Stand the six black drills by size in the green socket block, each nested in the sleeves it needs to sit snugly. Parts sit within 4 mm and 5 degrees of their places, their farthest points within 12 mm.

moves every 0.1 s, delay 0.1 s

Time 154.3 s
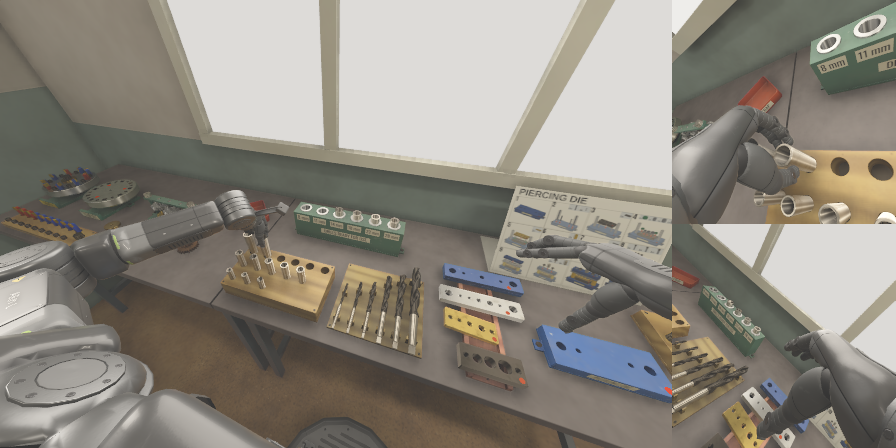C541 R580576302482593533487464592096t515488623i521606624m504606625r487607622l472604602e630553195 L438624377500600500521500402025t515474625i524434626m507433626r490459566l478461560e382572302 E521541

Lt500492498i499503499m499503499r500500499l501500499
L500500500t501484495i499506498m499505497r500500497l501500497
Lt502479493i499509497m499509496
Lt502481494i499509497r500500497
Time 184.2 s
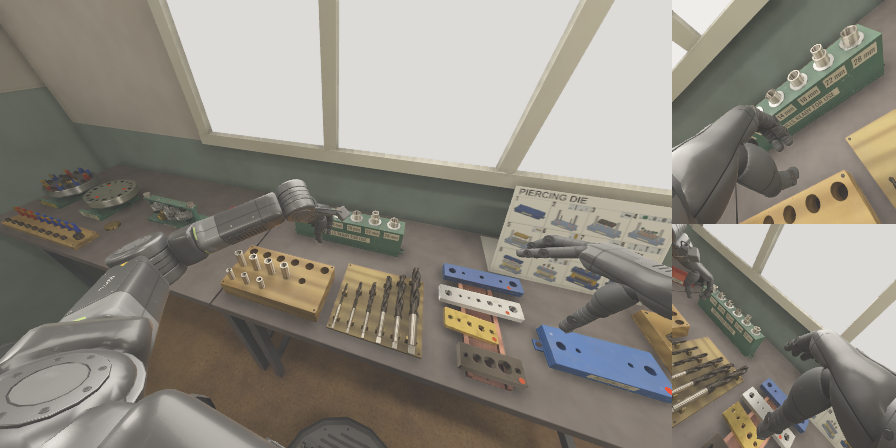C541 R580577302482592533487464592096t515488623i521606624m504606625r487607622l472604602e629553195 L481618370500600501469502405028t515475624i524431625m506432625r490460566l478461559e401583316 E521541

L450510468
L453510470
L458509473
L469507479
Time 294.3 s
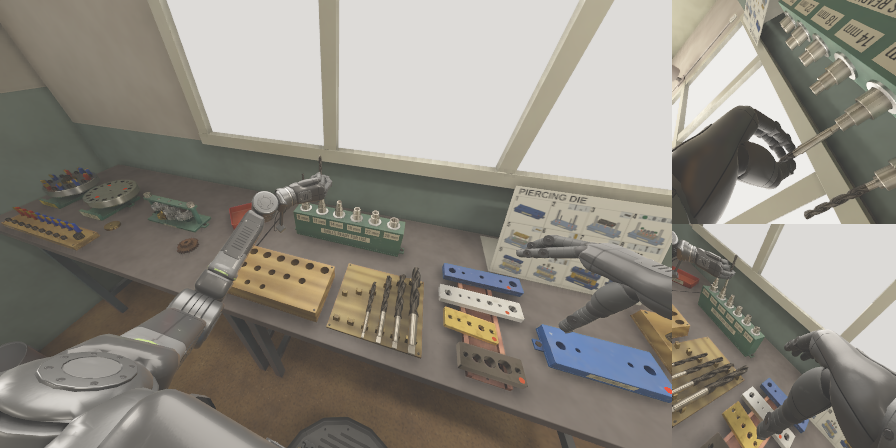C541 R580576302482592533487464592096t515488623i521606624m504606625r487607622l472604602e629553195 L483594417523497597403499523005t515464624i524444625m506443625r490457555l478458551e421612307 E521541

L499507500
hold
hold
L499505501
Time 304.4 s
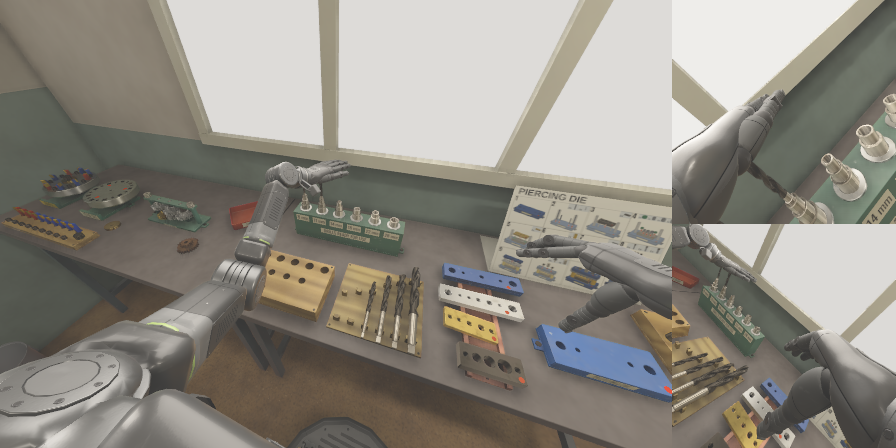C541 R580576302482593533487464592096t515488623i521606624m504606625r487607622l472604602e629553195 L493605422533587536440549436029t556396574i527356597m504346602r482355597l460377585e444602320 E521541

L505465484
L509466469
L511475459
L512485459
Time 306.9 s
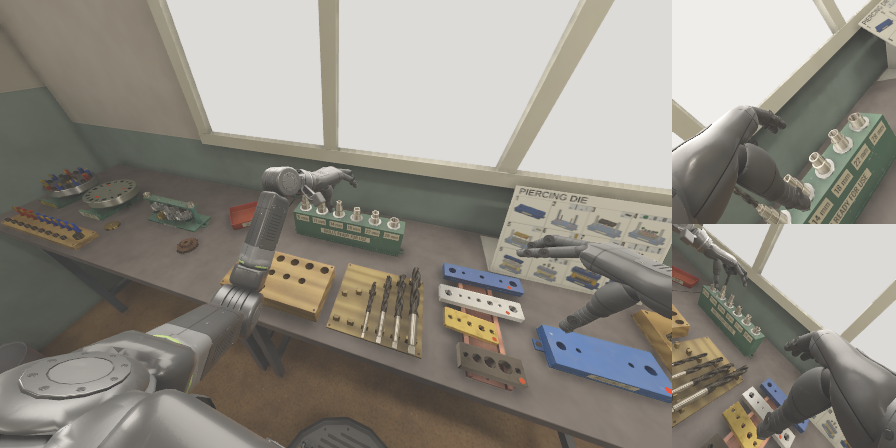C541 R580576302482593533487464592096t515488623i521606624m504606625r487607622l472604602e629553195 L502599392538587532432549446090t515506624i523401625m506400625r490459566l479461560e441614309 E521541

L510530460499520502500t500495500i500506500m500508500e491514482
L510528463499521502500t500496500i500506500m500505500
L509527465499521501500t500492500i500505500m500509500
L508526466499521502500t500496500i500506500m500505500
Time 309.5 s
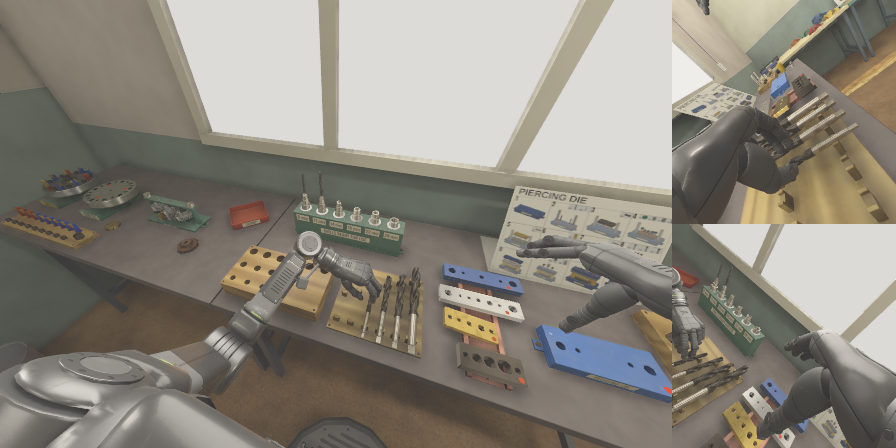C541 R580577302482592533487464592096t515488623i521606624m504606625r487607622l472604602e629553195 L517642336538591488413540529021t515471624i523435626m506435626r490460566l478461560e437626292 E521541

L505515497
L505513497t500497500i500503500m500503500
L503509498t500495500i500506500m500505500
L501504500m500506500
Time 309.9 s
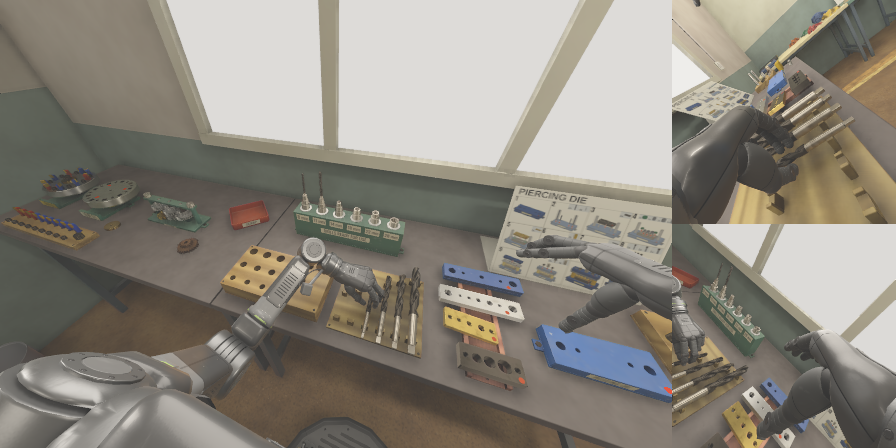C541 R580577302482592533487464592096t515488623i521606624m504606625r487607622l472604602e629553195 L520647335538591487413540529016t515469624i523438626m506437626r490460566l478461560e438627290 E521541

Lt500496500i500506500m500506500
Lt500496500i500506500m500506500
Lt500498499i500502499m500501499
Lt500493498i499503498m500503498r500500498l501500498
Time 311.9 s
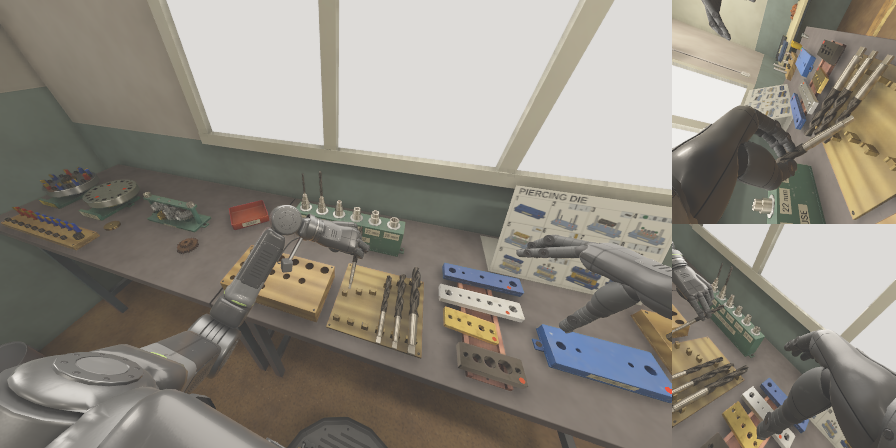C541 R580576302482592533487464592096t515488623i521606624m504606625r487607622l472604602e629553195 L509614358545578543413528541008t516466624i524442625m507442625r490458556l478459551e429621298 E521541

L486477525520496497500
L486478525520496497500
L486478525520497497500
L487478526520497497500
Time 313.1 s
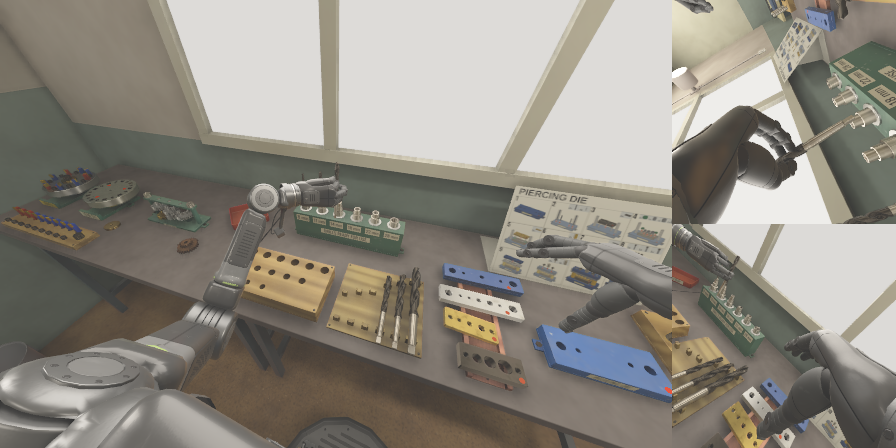C541 R580576302482593533487464592096t515488623i521606624m504606625r487607622l472604602e629553195 L496586398541513590409503541008t516465624i524442625m507442625r490458556l478459551e430616305 E521541

L506495540513498498500t502486496r500499500
L508502529509499499500
L506506518
L503507508
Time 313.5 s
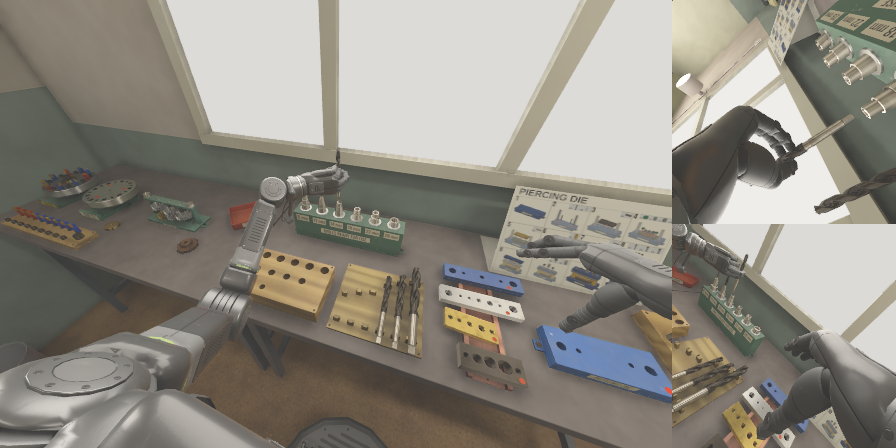C541 R580577302482593533487464592096t515488623i521606624m504606625r487607622l472604602e629553195 L498586411540500592408500540008t516465624i524442625m507442625r490457556l478459551e437613310 E521541

hold
hold
hold
hold
hold
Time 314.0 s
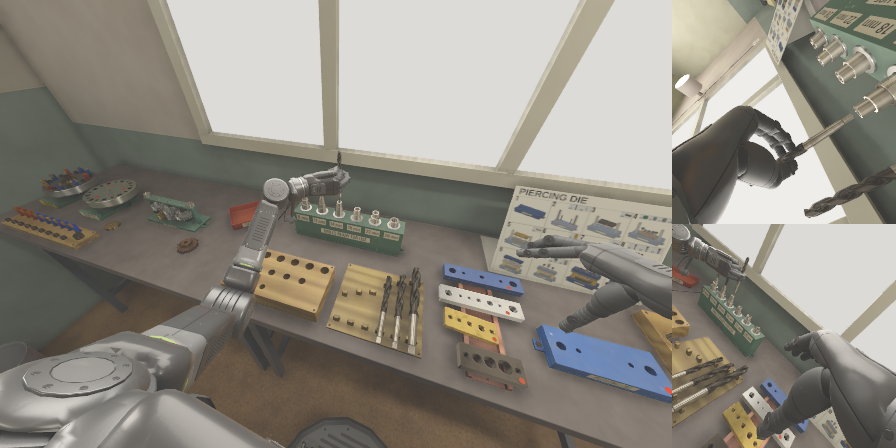C541 R580576302482593533487464592096t515488623i521606624m504606625r487607622l472604602e629553195 L499587412540500592408500540008t516465624i524442625m507442625r490457556l478459551e437613310 E521541

hold
hold
L499498499
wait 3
L499500499500500501500
L499502499500500502500
L499505499500500502500
L499506499
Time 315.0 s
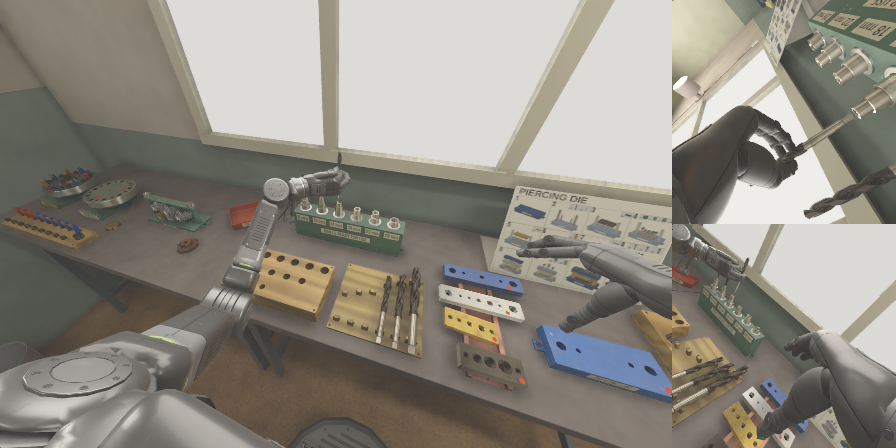C541 R580576302482593533487464592096t515488623i521606624m504606625r487607622l472604602e629553195 L499588412540501592408498540008t516465624i524442625m507442625r490457556l478459551e437613310 E521541

hold
hold
L499500499
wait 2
L499501500t501482493i498510497m499508497
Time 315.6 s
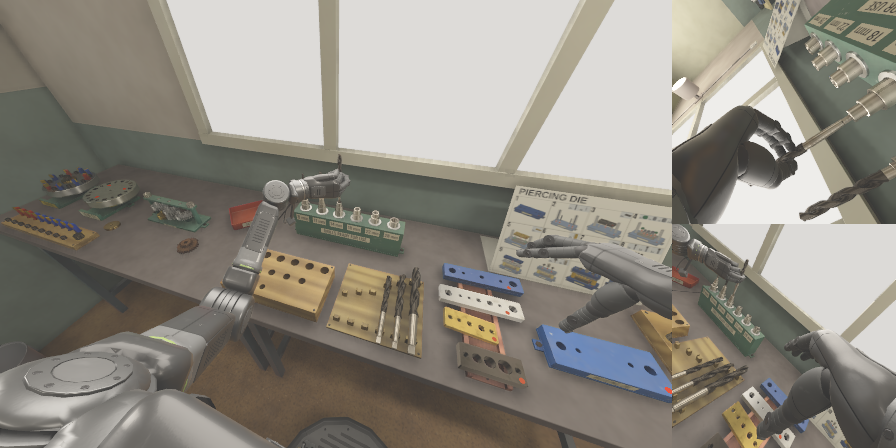C541 R580576302482593533487464592096t515488623i521606624m504606625r487607622l472604602e629553195 L499589411540501592408498540008t516465624i524442625m507442625r490457556l478459551e437613310 E521541

L499503500t502480492i498510496m499508496
Lt502479492i498511496m499510496
hold
hold
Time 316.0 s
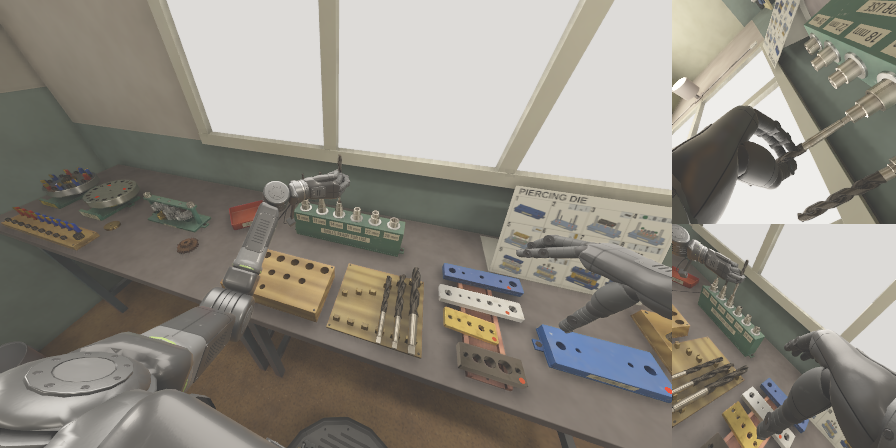C541 R580576302482592533487464592096t515488623i521606624m504606625r487607622l472604602e629553195 L499589412540501592408498540007t516465624i524442625m506442625r490457556l478459551e437613310 E521541

L499506500
L499510500
L499510499
hold
hold
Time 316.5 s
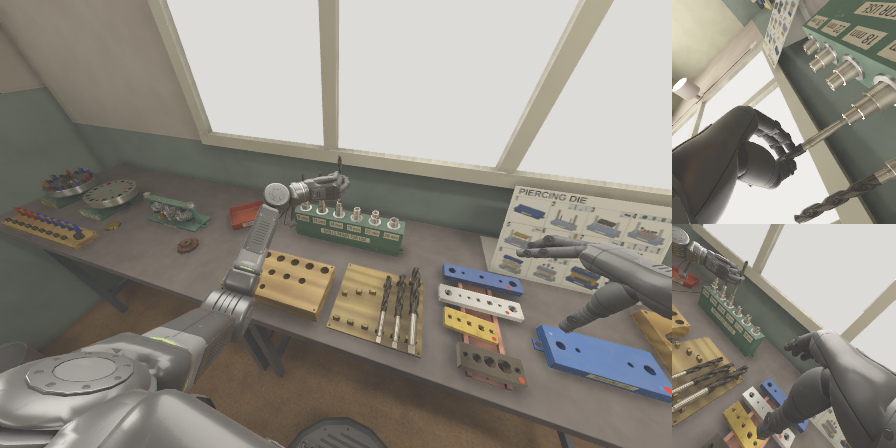C541 R580576302482592533487464592096t515488623i521606624m504606625r487607622l472604602e629553195 L498591412540500592408498540007t515465624i524442625m506442626r490457556l478459551e437614309 E521541

hold
L499500501500500500500
hold
hold
hold
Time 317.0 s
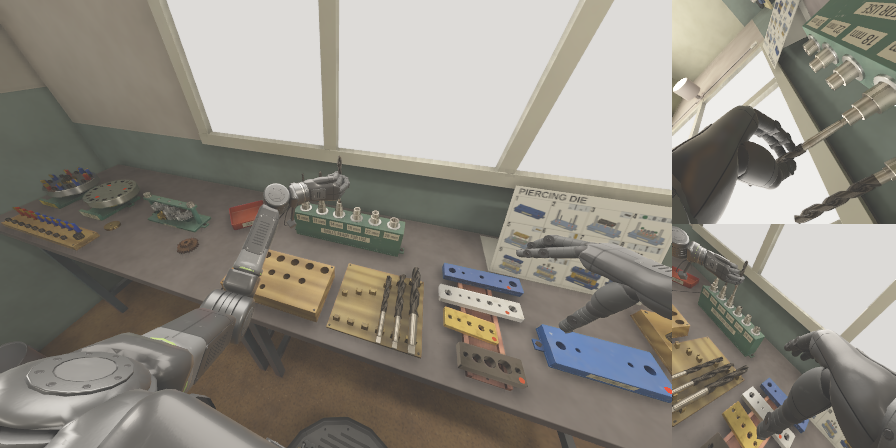C541 R580576302482593533487464592096t515488623i521606624m504606625r487607622l472604602e629553195 L498591411540500592408498540007t515465624i524442625m506442626r490457556l478459551e437614309 E521541

hold
L499499500
Lt504480493i497512496
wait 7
L499503500499499500500t503486495i499508497m500506497
L500505500499498501500t501497499i500502499m500501499
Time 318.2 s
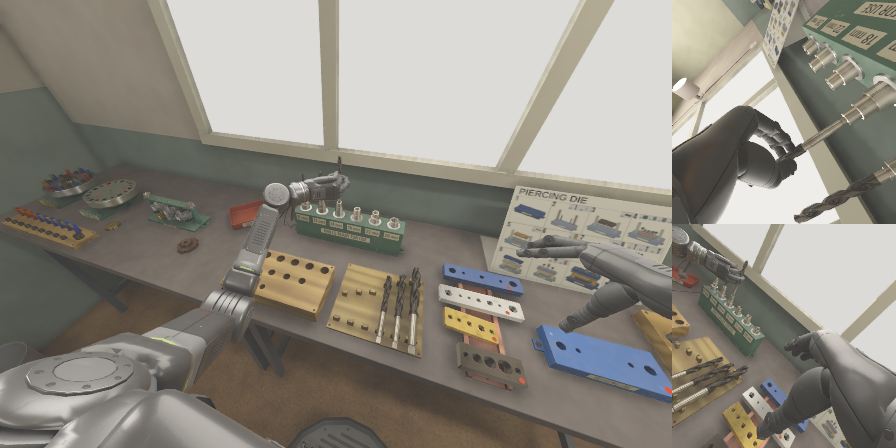C541 R580576302482593533487464592096t515488623i521606624m504606625r487607622l472604602e629553195 L498591411540500592408498540007t515465624i523442626m506442626r490457556l478459551e437614309 E521541

L500506499t500501500i500499500m500499500
Lt501501500i500498500m500498500
Lt501501500i500498500m500498500
Lt501502500i500497500m500497500
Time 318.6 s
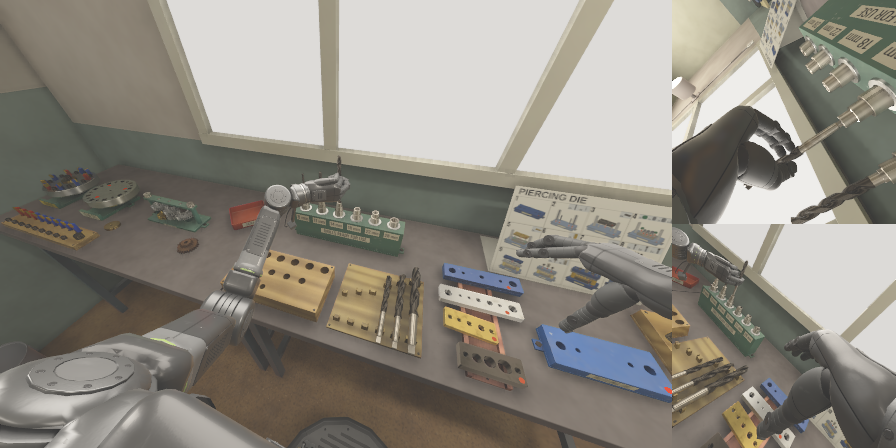C541 R580576302482592533487464592096t515488623i521606624m504606625r487607622l472604602e629553195 L498592411538502592408497538012t515468624i523440626m506441626r490457556l478459551e437615308 E521541

L499499499t500506500i500493500m500493500r500501502l500501501
L499499497t500508500i500491500m500491500r500500504l501503503
L497498492t500506500r500501504l501502505
L494497488t500503500r500503504
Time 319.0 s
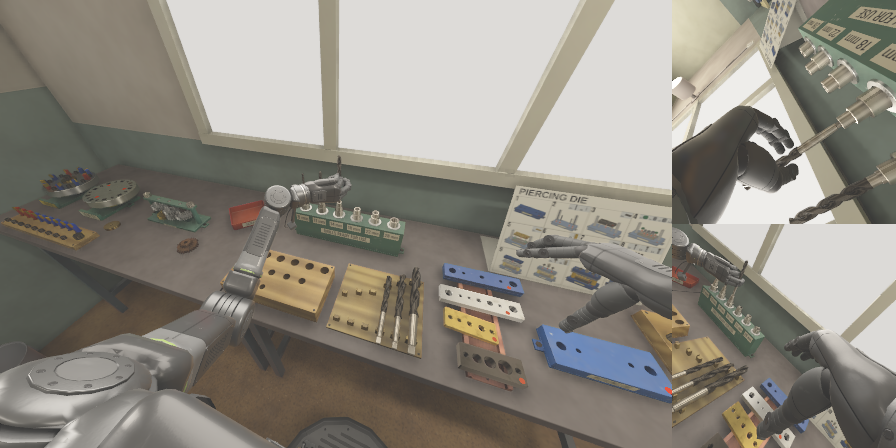C541 R580576302482593533487464592096t515488623i521606624m504606625r487607622l472604602e629553195 L498593411538502592408497538026t515474624i523433626m506433625r490458559l478461553e436615307 E521541

L492489483497499498500i500499500r500502504
L491481481493498496500r500501505l500499503
L493474485488496493500
L496474491485494492500l500500503
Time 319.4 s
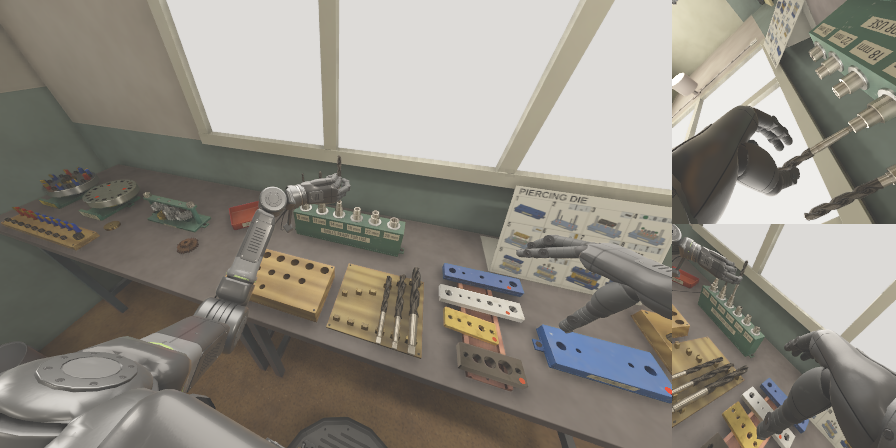C541 R580576302482593533487464592096t515488623i521606624m504606625r487607622l472604602e629553195 L496588404536506593407503536029t515475624i524431626m506431626r490460564l478460557e432617305 E521541

L500475496483493491500r500500501
L500478498482493491500
L500479499482493490500e514495509
L500479499483493490500
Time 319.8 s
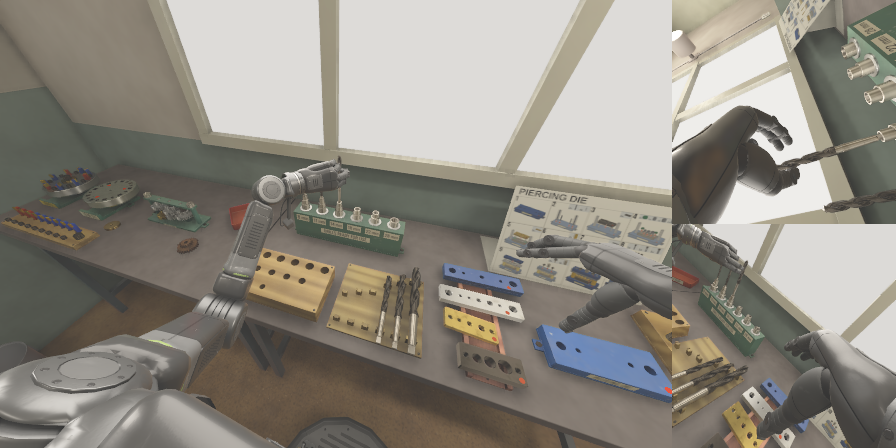C541 R580576302482593533487464592096t515488623i521606624m504606625r487607622l472604602e629553195 L495579403530524592405521525029t515475624i524431626m506431626r490460566l478461559e435614308 E521541

L501480499483493490500
L501481499482493491500
L501481500482493491500
L501481502482493490500
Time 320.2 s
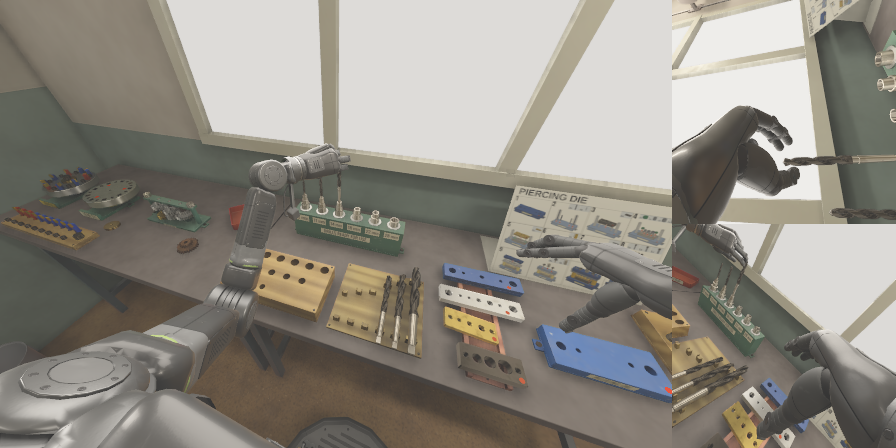C541 R580576302482593533487464592096t515488623i521606624m504606625r487607622l472604602e629553195 L495572402525543587408538508029t515475624i524431626m506431626r490460566l478461559e441610313 E521541

L502482503483493490500
L502482503483493491500
L504483504483493491500
L505484506482493490500e522481513
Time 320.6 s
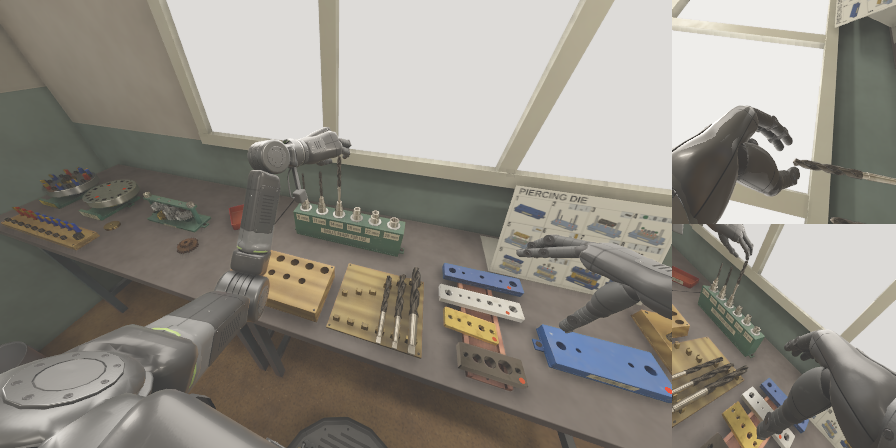C541 R580576302482593533487464592096t515488623i521606624m504606625r487607622l472604602e629553195 L497566403524559577413549489029t515475624i524431626m506431626r490460566l478461559e448604319 E521541

L507487509482493490500e518480513
L509489511483493491500e508479514
L510493513483493491500e505480513
L509496513483493491500e509481511
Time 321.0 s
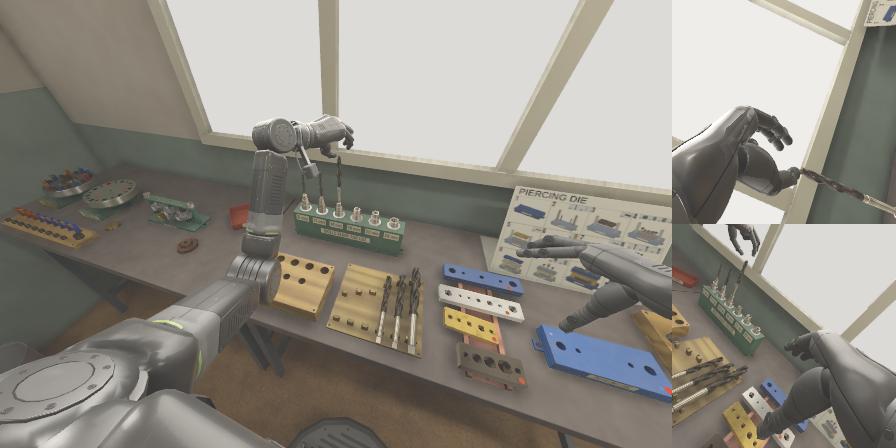C541 R580577302482593533487464592096t515488623i521606624m504606625r487607622l472604602e629553195 L500562407526573563422554468029t515475624i524431626m506431626r490460566l478461559e452596324 E521541

L510498514483493491500e507480510
L511498515483493491500e505479510
L511497516484493491500e507478509
L511498515486494492500e507480508
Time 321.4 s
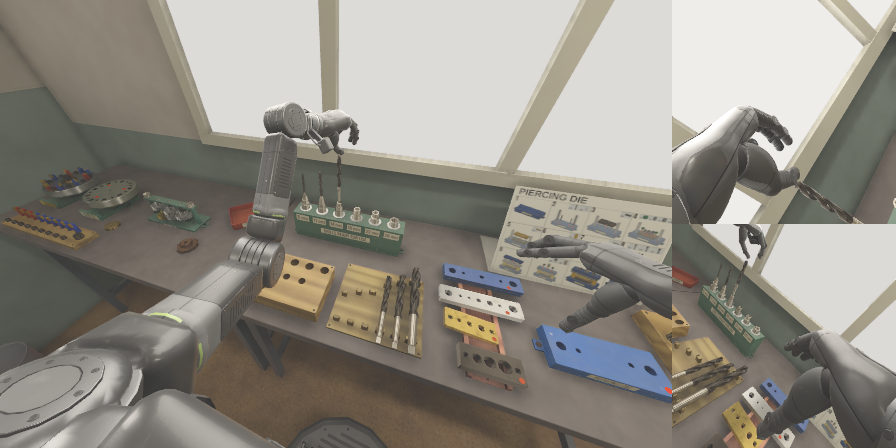C541 R580576302482593533487464592096t515488623i521606624m504606625r487607622l472604602e629553195 L505562412530583546433553448029t515475624i524431626m506431626r490460566l478461559e456587328 E521541

L510498511490495494500e503483507
L506499507494497496500e500489505
L501498503497499498500e499494503
hold
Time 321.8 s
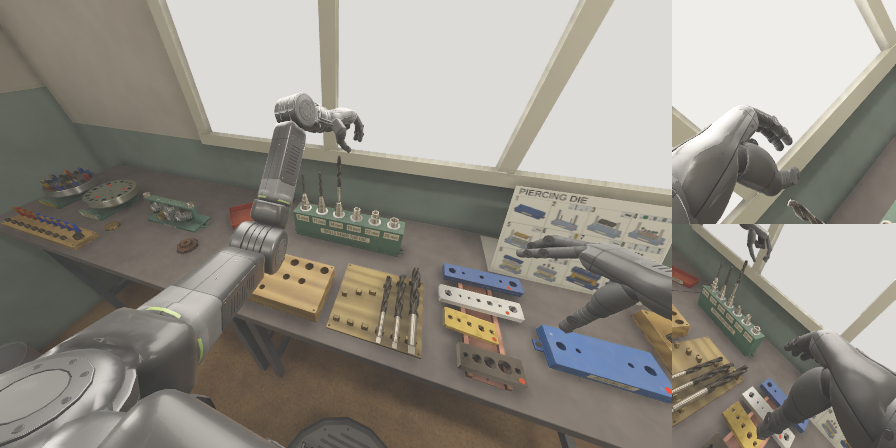C541 R580577302482593533487464592096t515488623i521606624m504606625r487607622l472604602e629553195 L509562416534587537440550437029t515475624i524431626m506431626r490460566l478461559e456582330 E521541

hold
L499498499
hold
Lt504498500i501496500m500499500
Lt527486498i502478500m500488503r500501505l501500501
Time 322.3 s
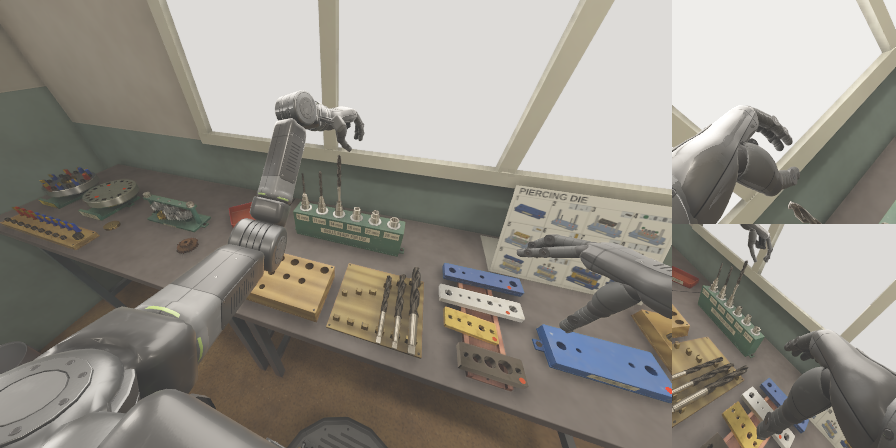C541 R580576302482592533487464592096t515488623i521606624m504606625r487607622l472604602e629553195 L509562416534587536440550437029t515475624i524431626m506431626r490460566l478461559e456582330 E521541

Lt547466486i503455493m500458502r499491535l500500516
Lt547448469i502439477m499431487r494449554l493478541
Lt522440457i501453476m498434476r493405532l483437537
Lt496451461i500474483m498458476r494405497l482423513
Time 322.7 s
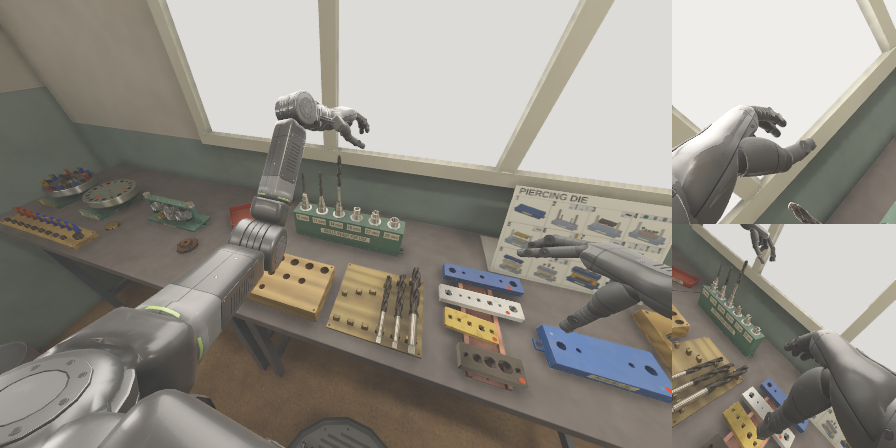C541 R580576302482593533487464592096t515488623i521606624m504606625r487607622l472604602e629553195 L509562416534587536440550437045t568436606i527377614m506376624r488435615l477453590e456582330 E521541

Lt488471476i500490492r497442477l486439487
Lt490488491i500493493m499494493l496475486
Lt495496498i500496495r500494494l500492493
L498503500t496498500i500497496m500498498r500498498l500495496
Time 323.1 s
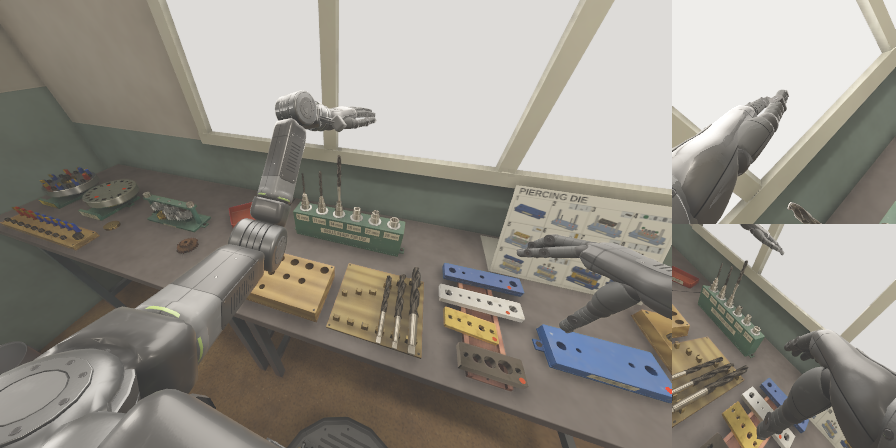C541 R580576302482593533487464592096t515488623i521606624m504606625r487607622l472604602e629553195 L509562416534587536440550437029t559398574i527358599m504348603r482357599l460381589e456582330 E521541

L498509500t497499501
L498521500t499499500l500498498
L499535499
L499545499
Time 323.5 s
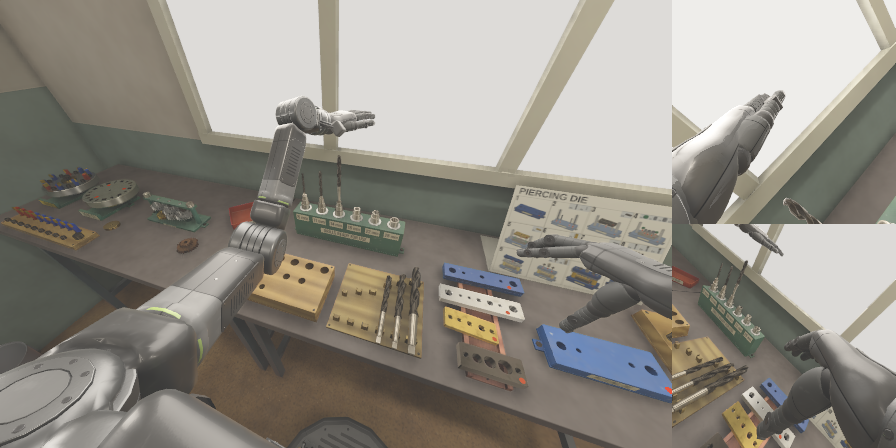C541 R580576302482593533487464592096t515488623i521606624m504606625r487607622l472604602e629553195 L509567416534587536440550437030t556396575i527357597m504346602r482355597l460377586e455587328 E521541

L499548499
L498541499
L498529499
L499520499
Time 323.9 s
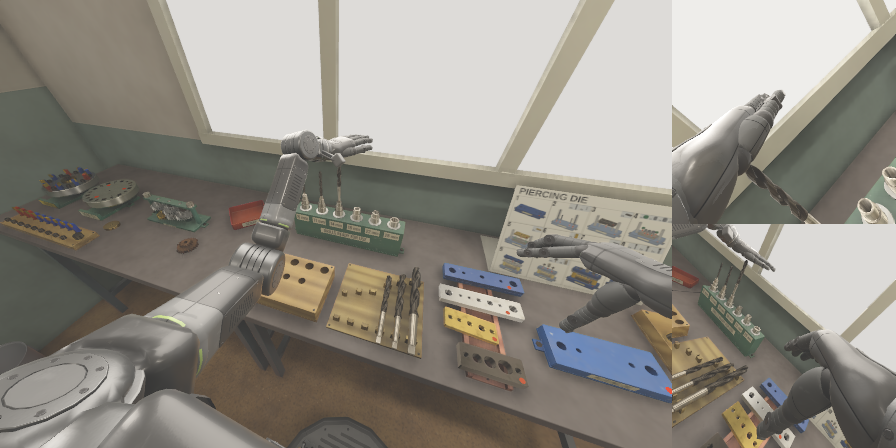C541 R580576302482593533487464592096t515488623i521606624m504606625r487607622l472604602e629553195 L509585416534587536440550437029t556396574i527357597m504346602r482355598l460377585e454597323 E521541

L500518500
L500519501
L499526501
L499534501
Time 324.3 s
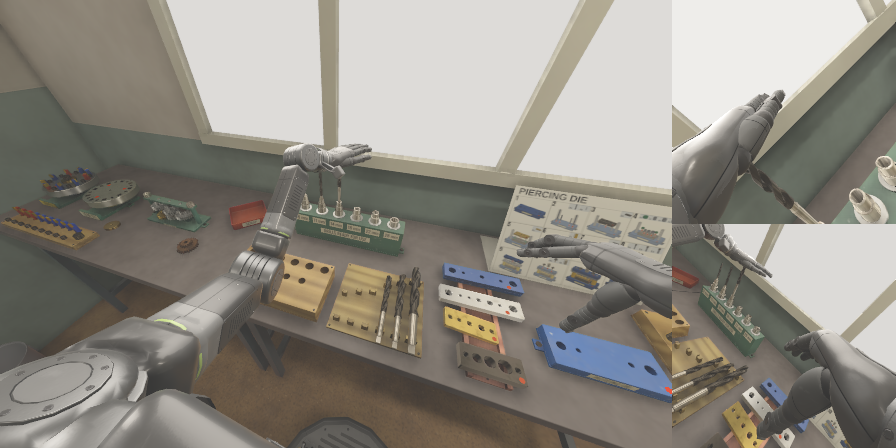C541 R580576302482592533487464592096t515488623i521606624m504606625r487607622l472604602e629553195 L509591417534586537440550438029t556396574i527357597m504346602r482355598l460377585e453599322 E521541

L499538502
L499535502
L500529502e495509493
L500521501
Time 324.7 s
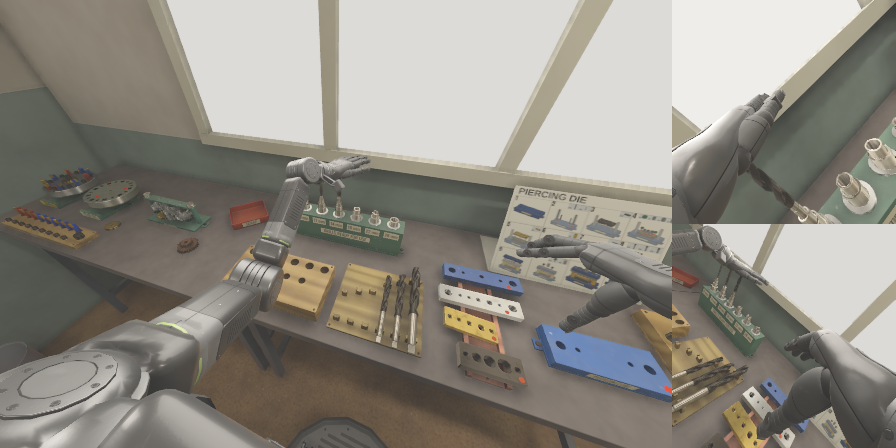C541 R580576302482592533487464592096t515488623i521606624m504606625r487607622l472604602e629553196 L509601417534587537440550437029t556396574i527357597m504346602r482355598l460377585e452603320 E521541

hold
hold
hold
hold
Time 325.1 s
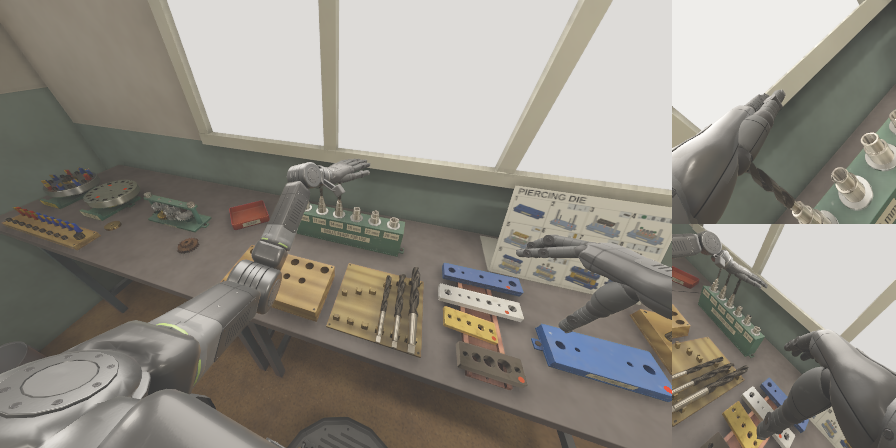C541 R580576302482592533487464592096t515488623i521606624m504606625r487607622l472604602e629553196 L509603418533587537440550438029t556396574i527357597m504346602r482355598l460377585e452603320 E521541

L499508500
L499501499
L499488498
L500475496
L504465484
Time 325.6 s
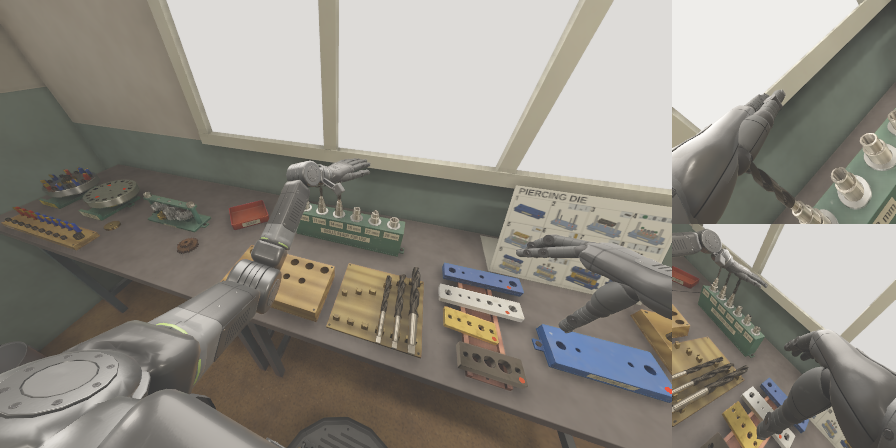C541 R580576302482593533487464592096t515488623i521606624m504606625r487607622l472604602e629553195 L509600416533587536440549437029t556396574i527357597m504346602r482355598l460377585e452602320 E521541

L507466469
L510475459
L510486458e497516487
L507494468e493511491
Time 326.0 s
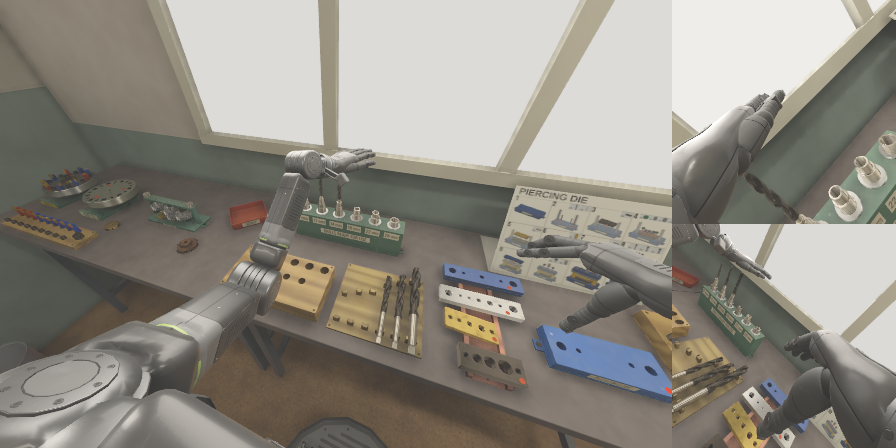C541 R580576302482592533487464592096t515488623i521606624m504606625r487607622l472604602e629552195 L512589404534587537440550437029t556396574i527357597m504346602r482355598l460377585e451606317 E521541

L504497480e491506495
L501498491e494502499
hold
hold
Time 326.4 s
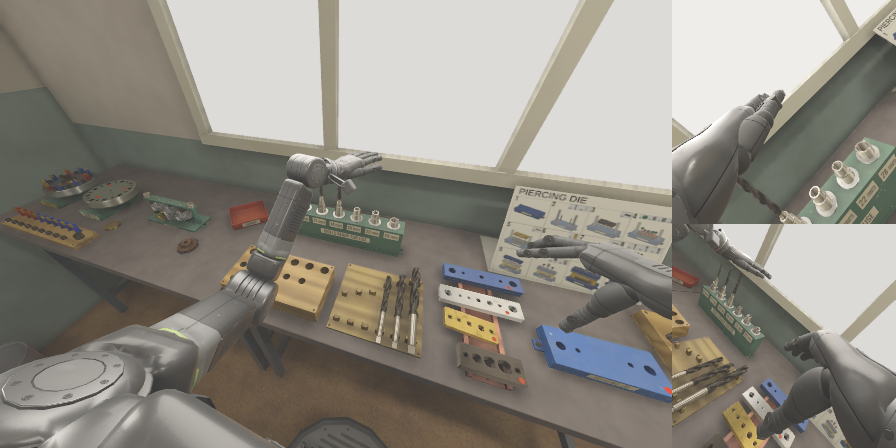C541 R580576302482593533487464592096t515488623i521606624m504606625r487607622l472604602e629553195 L514588397534587536440550437029t556396574i527357597m504346602r482355598l460377585e449607316 E521541

hold
Lt503502501i500502502m500501500
Lt518519511i499510510m500507506r500509508l500501501
Lt521548530i498522520m501517514r502548523l502518513
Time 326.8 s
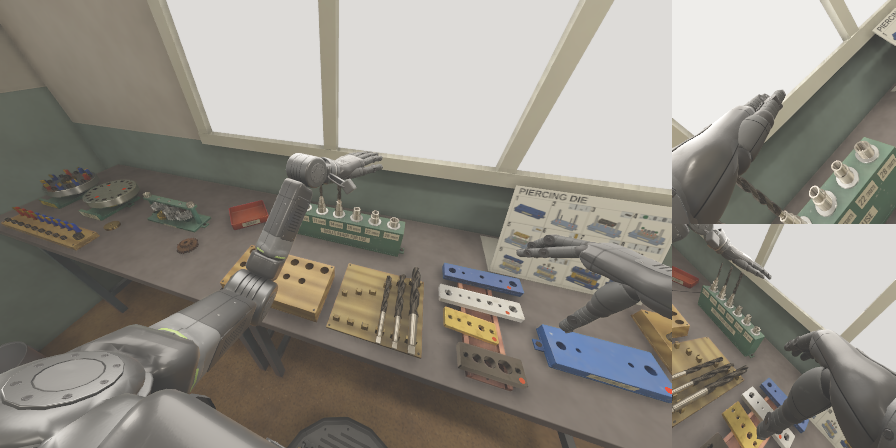C541 R580576302482592533487464592096t515488623i521606624m504606625r487607622l472604602e629553195 L514588397534587536440550437031t561400577i526359600m504349604r483357599l460378586e449607316 E521541

Lt501576544i497532524m502530519r506591505l511561515
Lt458591540i498524516m502537516r507591466l517579486
Lt445573523i499516509m501530510r505556447l514561463
Lt456539506i500508503m500517503l511525463
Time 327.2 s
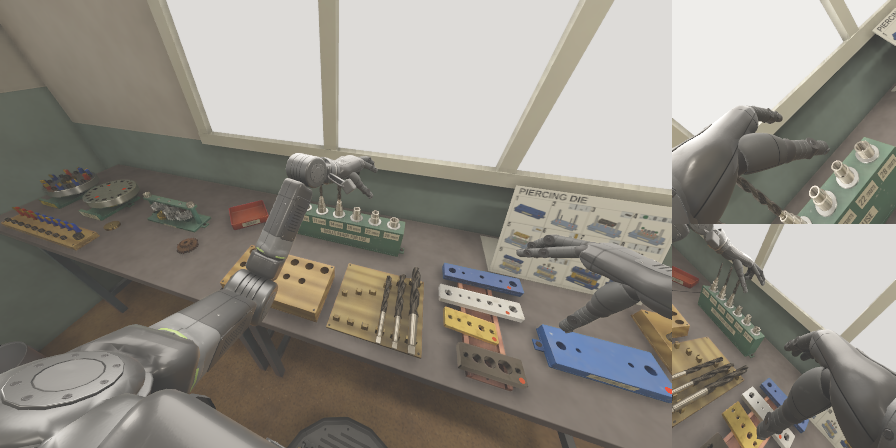C541 R580576302482592533487464592096t515488623i521606624m504606625r487607622l472604602e629553195 L514588397534587536440550437089t540493626i524389622m506388624r489459581l474458580e449607316 E521541

Lt480520497m500506501l506503481
Lt489508497r500500496l502500493
L499502497t493504499i500499500m500502500
L500506492500502500500
